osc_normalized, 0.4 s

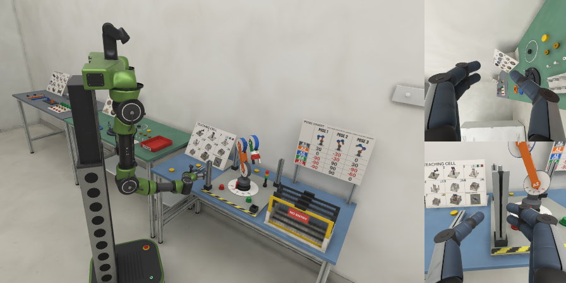R 519 3 952, 85 52 -10, 52 -85 5, 37, tips 0 -27 145, 12 27 146, -12 27 146. L 180 660 1176, 22 97 -7, -2 -7 -100, 49, tips 0 34 146, 12 -33 146, -12 -32 146. Base. Camera 29 -1380 1842, 34 85 -41, 94 -34 6

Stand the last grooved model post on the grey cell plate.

[-0.112, 0.169, -0.050, -0.209, 0.206, 0.009, 0.39, 0.000, -0.017, 0.007, 0.000, 0.017, 0.007, 0.000, 0.017, 0.004, -0.001, 0.002, -0.001, 0.000, 0.000, 0.000, 0.22, 0.000, 0.000, 0.000, 0.000, 0.000, 0.000, 0.000, 0.000, 0.000, 0.000, 0.000, 0.000]
